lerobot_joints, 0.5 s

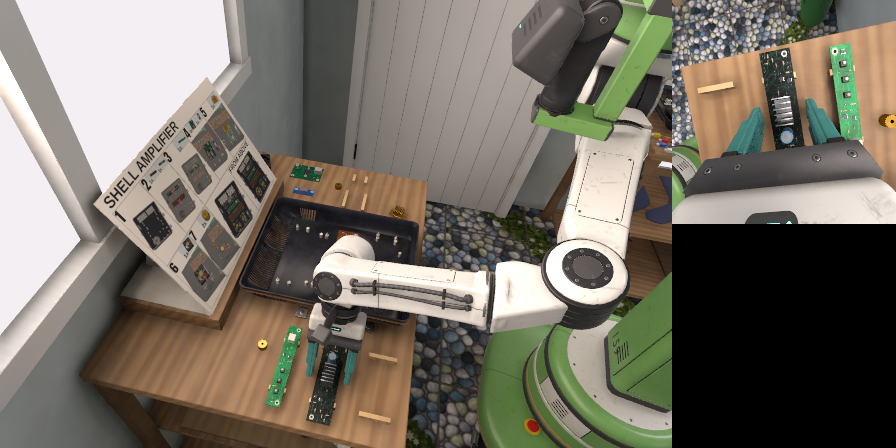R joints -94 76 103 86 -49 -80 79, 639 458 27, -8 44 -90, 99 17 0, 59. Torso joints 423. Base. Camera 548 789 778, 21 -66 -72, -93 -37 7
{"j1.pos": -93.6, "j2.pos": 75.7, "j3.pos": 103.2, "j4.pos": 86.2, "j5.pos": -49.4, "j6.pos": -80.3, "j7.pos": 78.6, "grip.pos": 63, "t1.pos": 422.6, "forward.pos": 0.0, "left.pos": 0.0, "turn_left.pos": 0.0}

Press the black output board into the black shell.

{"j1.pos": -93.5, "j2.pos": 75.2, "j3.pos": 103.5, "j4.pos": 85.8, "j5.pos": -49.1, "j6.pos": -79.9, "j7.pos": 78.6, "grip.pos": 32, "t1.pos": 422.6, "forward.pos": 0.0, "left.pos": -0.1, "turn_left.pos": 0.0}
